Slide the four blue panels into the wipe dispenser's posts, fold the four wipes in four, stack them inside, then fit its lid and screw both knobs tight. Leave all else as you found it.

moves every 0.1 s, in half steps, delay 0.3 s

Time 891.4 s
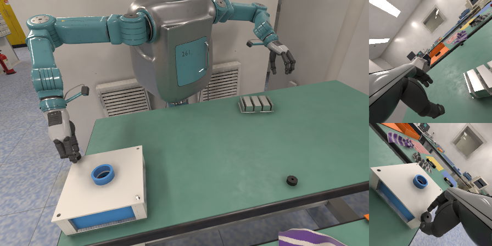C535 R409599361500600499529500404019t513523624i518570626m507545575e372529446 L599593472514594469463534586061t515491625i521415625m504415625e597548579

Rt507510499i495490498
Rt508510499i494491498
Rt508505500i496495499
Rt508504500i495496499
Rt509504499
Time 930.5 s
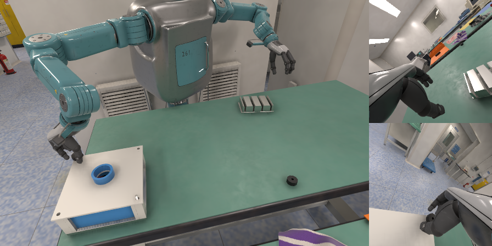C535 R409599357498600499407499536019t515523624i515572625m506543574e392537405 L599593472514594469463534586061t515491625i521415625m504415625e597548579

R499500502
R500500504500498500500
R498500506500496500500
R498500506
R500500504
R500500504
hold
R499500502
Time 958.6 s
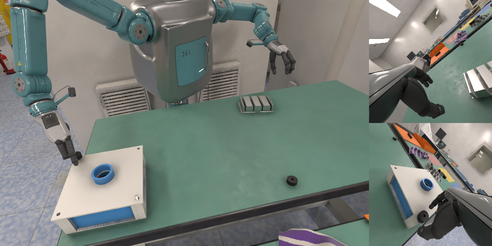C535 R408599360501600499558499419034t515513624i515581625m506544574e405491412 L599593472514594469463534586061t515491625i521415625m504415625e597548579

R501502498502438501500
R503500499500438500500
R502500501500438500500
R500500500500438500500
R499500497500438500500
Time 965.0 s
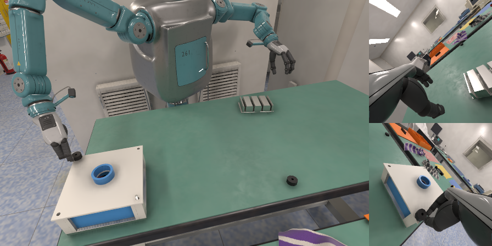C535 R406600359501600500548499412000t511539623i516556622m507545563e401492415 L599593472514594469463534586061t515491625i521415625m504415625e597548579

R504496498500520500500t504507498
R503498499500520500500i500497499
R502500501500518500500i500497499
R500500500500518500500t504505499
R499500497500522500500
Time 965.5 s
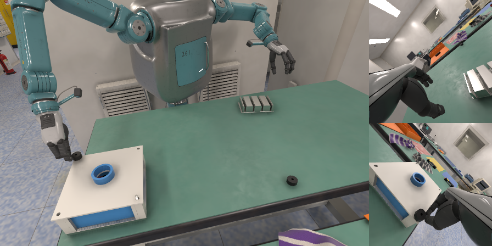C535 R405599359500600499531499405000t512542622i517555623m507545563e395493422 L599593472514594469463534586061t515491625i521415625m504415625e597548579

R500500500498522499500
R499500502498522499500t503497502i499504502m500499511
R500500500502492501500t502498502i499503502
Rt502499502i499502502
Ri500498501
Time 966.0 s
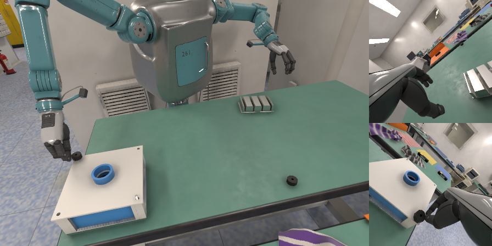C535 R405599359501600499513499401000t513544622i517555623m507545563e403489417 L599593472514594469463534586061t515491625i521415625m504415625e597548579

Ri500496500
Ri501495500
Rt503488500i500504500
Rt503481500i499510500
Rt504474499i499516500
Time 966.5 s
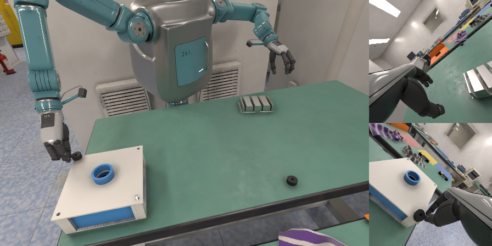C535 R405599359501600500516500401000t513543624i516557626m507544574e400490418 L599593472514594469463534586061t515491625i521415625m504415625e597548579

Rt504470498i499518500
Rt503475498i500516500
Rt499491500
Rt498502501
Rt498507502
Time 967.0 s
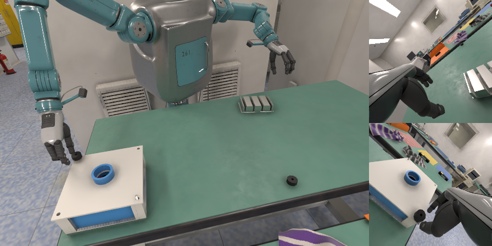C535 R405599359501600500516500401023t516518624i515570626m507544574e401490418 L599593472514594469463534586061t515491625i521415625m504415625e597548579

hold
hold
Rt500501500
hold
hold
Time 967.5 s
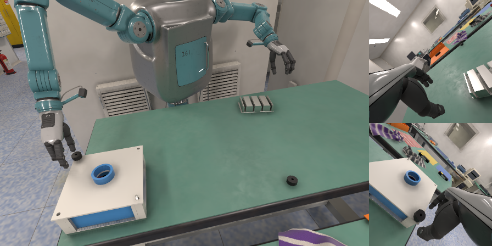C535 R405599359501600500516500401035t515512624i515580626m507544574e401490418 L599593472514594469463534586061t515491625i521415625m504415625e597548579

R502500501500494500500
R503500502500482500500
R501500503500484500500
R497500501500492500500
hold
hold
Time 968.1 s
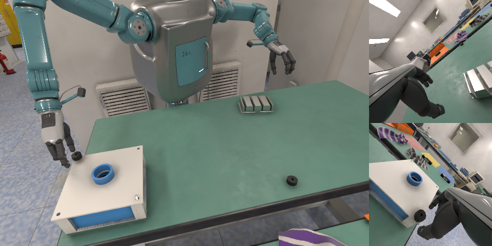C535 R405599359501600500524500403034t515513624i515580626m507544574e396492422 L599593472514594469463534586061t515491625i521415625m504415625e597548579

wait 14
R501500503
R500500504
R500500504
R501500506
R501500506
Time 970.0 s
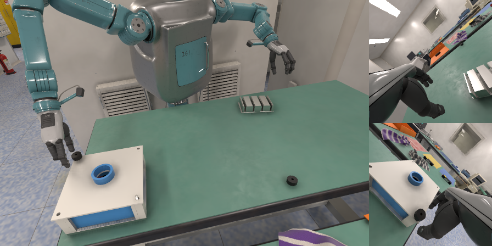C535 R405599359501600500526500403034t515513624i515580626m507544574e391495426 L599593472514594469463534586061t515491625i521415625m504415625e597548579

R501500506
R501500506
hold
R500502500
hold
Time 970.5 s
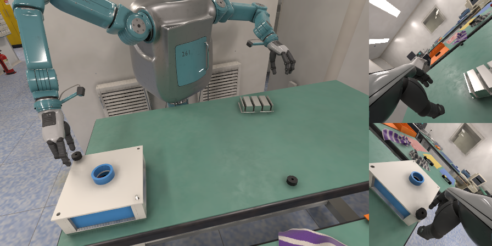C535 R405599361501600500526500403034t515513624i515580626m507544574e392493425 L599593472514594469463534586061t515491625i521415625m504415625e597548579

Re510494492
R500498500500508500500
R500498500500522500500
R500500500500530500500
R500502500500534500500
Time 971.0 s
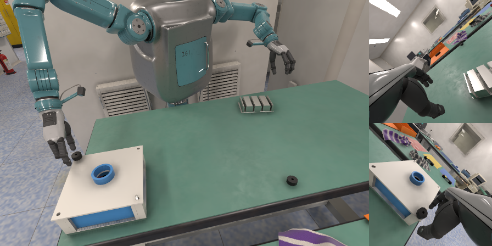C535 R405599361501600500526500403034t515513624i515580626m507544574e394493424 L599593472514594469463534586061t515491625i521415625m504415625e597548579

R500500500500536500500
R498500499500538500500
R500500500500536500500
R500500500500524500500
R500500500
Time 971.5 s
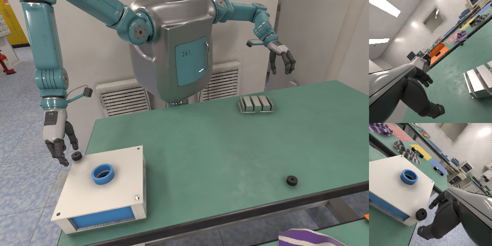C535 R405599361501600500500500400034t515513624i515580626m507544574e411486413 L599593472514594469463534586061t515491625i521415625m504415625e597548579

hold
hold
Rt500502500i500497500
Rt500505500i500495500
Ri500495500
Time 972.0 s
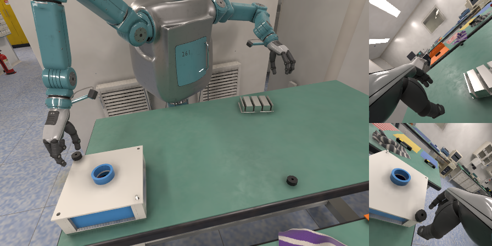C535 R405599361501600500482500402034t515513624i515580626m507544574e419485408 L599593472514594469463534586061t515491625i521415625m504415625e597548579

Rt500504500i500494500
Rt500504500i500494500
Rt500504500i500494500
Rt500504500i500494500
Rt500504500i500494500
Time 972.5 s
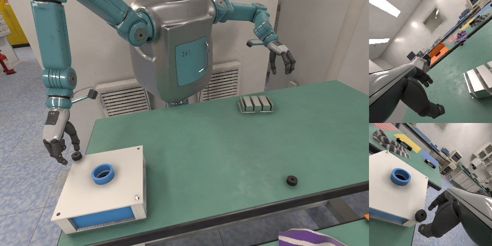C535 R405599361501600500482500402026t515518624i515574626m507544574e419485408 L599593472514594469463534586061t515491625i521415625m504415625e597548579

Rt500504500i500494500
Rt500505500i500494500
Rt500505500i500493500
Rt499505500i500493500
Rt500505500i501493500
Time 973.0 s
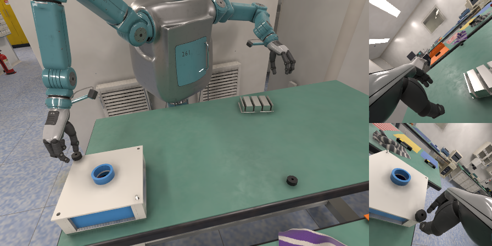C535 R405599361501600500482500402015t516524625i516565626m507544574e419485408 L599593472514594469463534586061t515491625i521415625m504415625e597548579

Rt500500499i501493500
R500500500i501493499
Rt501505499i501495498
Rt501510498i501492496m500500497
Rt501512498i502491496
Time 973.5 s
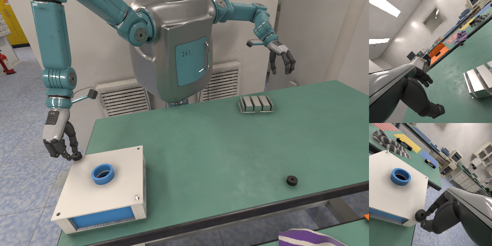C535 R405599361501600500482500402008t515527624i516556627m507544574e419485408 L599593472514594469463534586061t515491625i521415625m504415625e597548579

Ri502490496m500500497
Rt501510498m500500497
Rt502511497i502489496m500500497
Ri502488496m500500497
R502498501t503509498m500500497
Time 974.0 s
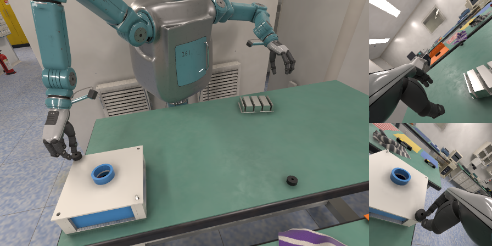C535 R405599361501600500482500402004t514530624i517555625m507544571e419485408 L599593472514594469463534586061t515491625i521415625m504415625e597548579

R502498501m500500497
R502500501i501489496m500500497
Rt503506499i501489496m500500497
R503500499m500501498
Ri502490496m500501498
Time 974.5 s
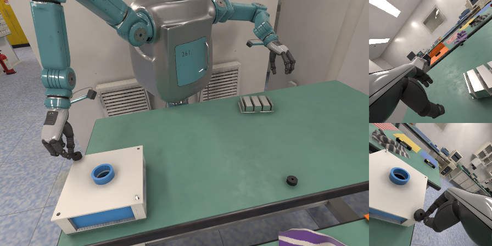C535 R404599361501600500482500402000t513538622i517552625m507544566e419485408 L599593472514594469463534586061t515491625i521415625m504415625e597548579

R503500499t503506498
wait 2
R502500501i501491497
R502498501t502505499i501492497
R500496500t502504499
R497496501
R497494501t501501501i499502501m499499512
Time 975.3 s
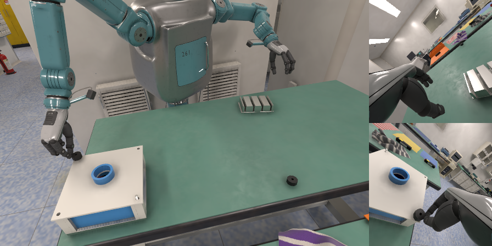C535 R404599361501600500482500402000t514539623i517549624m507545563e418485409 L599593472514594469463534586061t515491625i521415625m504415625e597548579

R497494501
R497496501t501502501i500502501
R497498501t501504501
Rt501504500
Rt501502499i500497499
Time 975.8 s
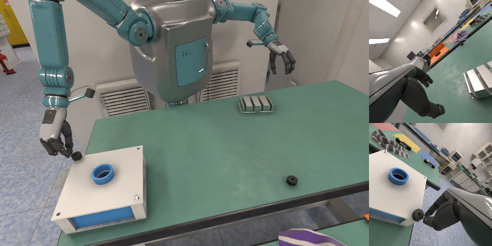C535 R403598361501600500482500402000t514538624i517551625m506543571e418484410 L599593472514594469463534586061t515491625i521415625m504415625e597548579

Rt501506498i501493498m500500498
Rt501507497i501492497m501500497
Rt501502499i500501500m500499501
Rt500484503i499522504m499503522
Rt499467503i504543502m498525545
Rt501454500i504544500m500549547
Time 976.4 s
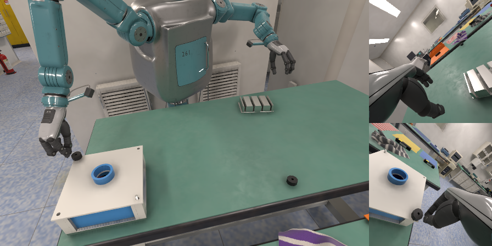C535 R403598361501600500482500402000t514540624i517550625m506544573e417484410 L599593472514594469463534586061t515491625i521415625m504415625e597548579

Ri506533496m501558530
Rt501476495i505517496
Rt500489497i503509497m501520500
Ri502504499m501507499
hold
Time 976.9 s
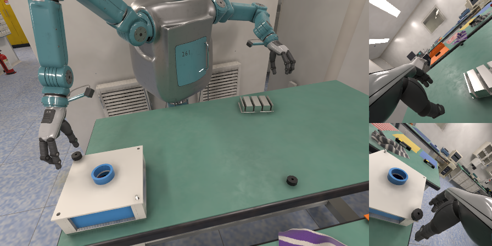C535 R403598361501600500482500402077t515499626i520597627m505586625e417484410 L599593472514594469463534586061t515491625i521415625m504415625e597548579

hold
hold
R500500500500496500500t500505501i500499500m500499500
R502500501500492500500t500511501i500494501m500493500
R504500500500484500500t500516501i500489501m500488500
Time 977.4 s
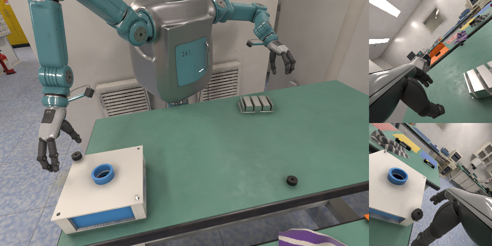C535 R403598361501600500482500402096t515488623i524606624m507606625e417484410 L599593472514594469463534586061t515491625i521415625m504415625e597548579

R506500499500478500500t500513500i500486500m500488500
R506500502500472500500t500512500i500488500m500488500
R506500502500470500500t500513500i500489500m500488500
R507500500500468500500t500507500i500488500m500488500
R509500501500468500500t500506500i500495500m500489500
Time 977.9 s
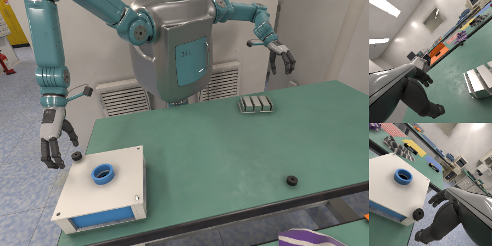C535 R404598361501600500495500400073t515504624i524592625m507594625e413485413 L599593472514594469463534586061t515491625i521415625m504415625e597548579

R506500502500472500500t500503500i500495500m500495500
R500500500499478502500t501500500i500499500m500500499e419546562
R501500498499480502500t500499500m500499500
R507500500501474498500t500501500i500499500e412586574
R509500501501470498500t500505500i500497500m500496500
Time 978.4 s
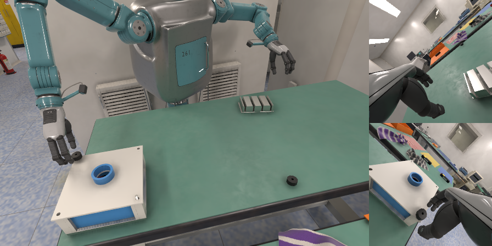C535 R406598361500600500523500403050t515515624i524580625m507579625e398489423 L599593472514594469463534586061t515491625i521415625m504415625e597548579

R512500500501466498500t499500500i500499500m499500500
R509500501500466500500t500501500i500499500m500499500
R510500499500466500500t500499500m500501500
R509500501500466500500
R507500500500470500500
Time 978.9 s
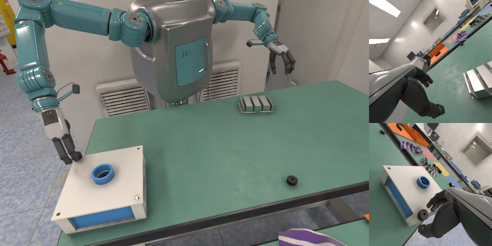C535 R407598361500600501547500412046t515516624i524578625m506578625e378510439 L599593472514594469463534586061t515491625i521415625m504415625e597548580

R506502499500476500500
R504504500500482500500
R502504501499488502500
R500504500
hold
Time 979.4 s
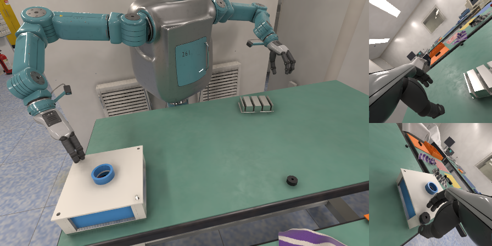C535 R409598361500600500569500427047t515516624i524578625m506578625e374523441 L599593472514594469463534586061t515491625i521415625m504415625e597548579

R501502498
hold
hold
hold
Rt500504500i500496500m500496500
Rt500510500i500490500m500490500
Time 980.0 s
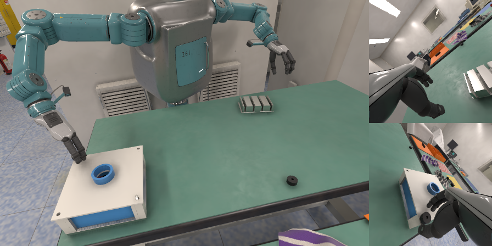C535 R409599361500600500571500430047t515516624i524578625m506578625e374524440 L599593472514594469463534586061t515491625i521415625m504415625e597548579

Rt500512500i500488500m500488500
Rt500511500i500488500m500488500
Rt500510500m500490500
R500500500t500497500i500494500m500495500
Rt500503499i500499499m500499499
Rt501510497i499496499m500497498
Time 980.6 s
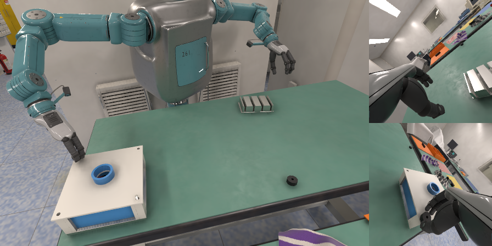C535 R409599362500600500571500430024t515526625i524565626m506565625e374524440 L599593472514594469463534586061t515491625i521415625m504415625e597548579

Rt501519495i499494498m500494497
Rt502520494i499492498m500492497
Rt501520494i499491497
Rm499491496
hold
Rm499491497
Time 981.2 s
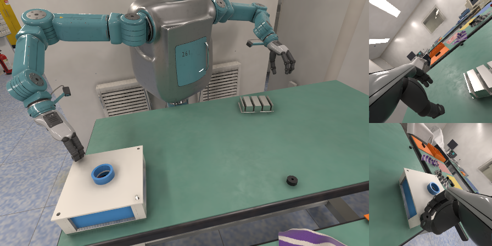C535 R409599362500600500571500430020t516528624i524562625m506563625e374524441 L599593472514594469463534586061t515491625i521415625m504415625e597548579

Rt500515496i499494498m500493498
Rt500513496m500494498
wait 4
R500500500501506498500
R500500500501512498500
R500500500500516500500
R500500500499516502500
R500500500500516500500
R500500500500516500500
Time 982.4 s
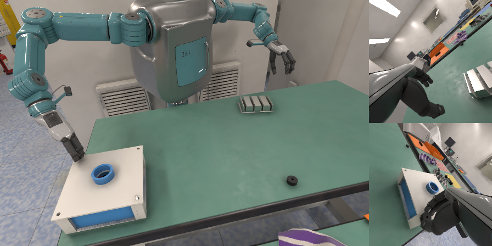C535 R409599362500600500567500426020t515527624i524562625m506563625e374523441 L599593472514594469463534586061t515491625i521415625m504415625e597548579

R498500499500518500500t503515497m499493497
R498500499500516500500t504516496m499491497
R498500499500516500500t505518495i498493498m499490496
R500500500500516500500t505519495
R500498500500514500500
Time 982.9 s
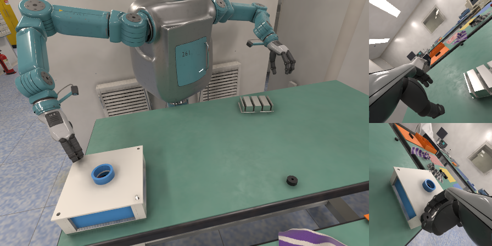C535 R409599362500600500555500416020t513527624i524561625m506564625e375517440 L599593472514594469463534586061t515491625i521415625m504415625e597548579

Rt506519495
R498500499500506500500
R498500499500506500500
R500500500500506500500
R498500499500508500500t508518495m500490496
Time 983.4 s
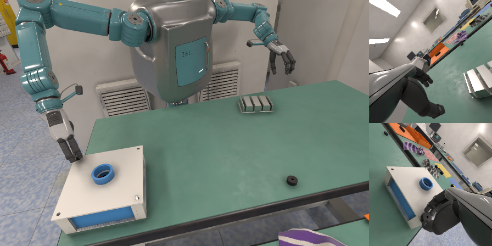C535 R409599362500600500546500411019t512528624i524561625m506564625e378510438 L599593472514594469463534586061t515491625i521415625m504415625e597548579

R498500499500512500500
R498498499500514500500
R498498499500512500500
R497498498499510502500
R497498498499508502500t509518495i498492498
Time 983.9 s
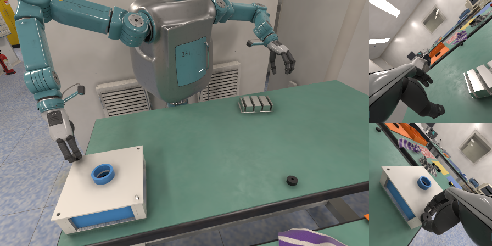C535 R409599362500600500539500408019t512529624i524561625m506563625e381505436 L599593472514594469463534586061t515491625i521415625m504415625e597548579

R498498499500506500500
R498500499498506499500
R498500499500498500500
Rt510518495i498492497
R498500499500500500500
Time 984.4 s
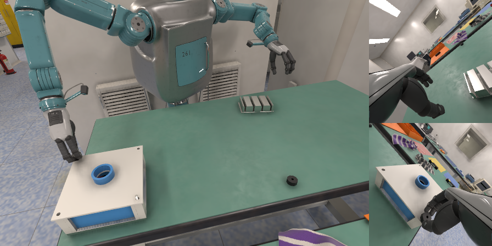C535 R409599362500600500533500406018t512529624i524561625m506563625e388497429 L599593472514594469463534586061t515491625i521415625m504415625e597548579

hold
hold
Rt510524492i498489496m499487494
Rt511530488i497486494m499484492
Rt511531488
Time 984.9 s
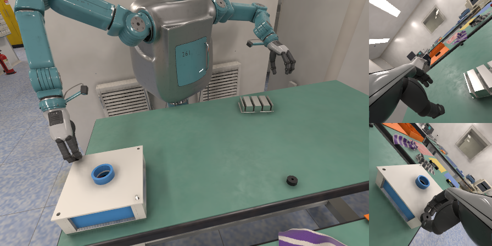C535 R409599362499600500534501406019t513528624i524561625m506563625e388497429 L600593472514594469463534586061t515491625i521415625m504415625e597548579

hold
hold
R497500501500506500500
R498500499500512500500
R498500499500512500500
R498502499500512500500
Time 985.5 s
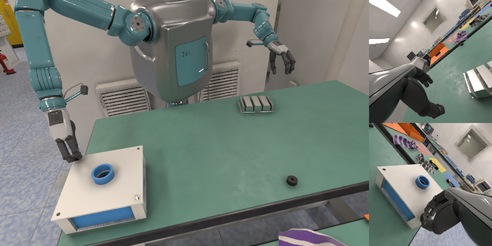C535 R409599362499600500534501406017t513529624i524561625m505563625e388497429 L599593472514594469463534586061t515491625i521415625m504415625e597548579

R498502499498512499500
R498502499500514500500
R499506502500514500500t503523491i498490497m500488495
R499508502500512500500t502522491
R499508502500512500500t502522490i498490496
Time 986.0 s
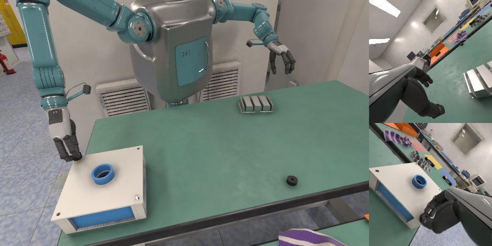C535 R409598361499600500525500403009t517536623i523558624m505561624e399489421 L599593472514594469463534586061t515491625i521415625m504415625e597548579

R499510502502512501500t503523490m500488494
R497510501503512499500
R497508501503512499500
R496508502500512500500
R496508502500512500500
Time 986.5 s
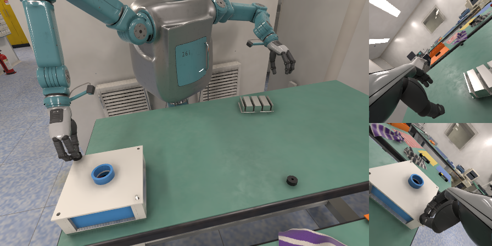C535 R409598361499600499514500401009t514535623i523557624m505561625e407486416 L599593472514594469463534586061t515491625i521415625m504415625e597548579

R496508502502512501500
R496508502502512501500
R496508502502512501500
R496508502503512499500
R496508502503512499500
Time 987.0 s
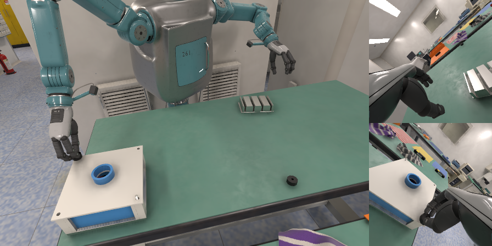C535 R409598361499600499504500400009t513535623i523557624m505561624e413485413 L600593472514594469463534586061t515491625i521415625m504415625e597548579

R496508502500512500500
R496508502500512500500
R496508502503512499500
R496508502503512499500
R496510502503512499500
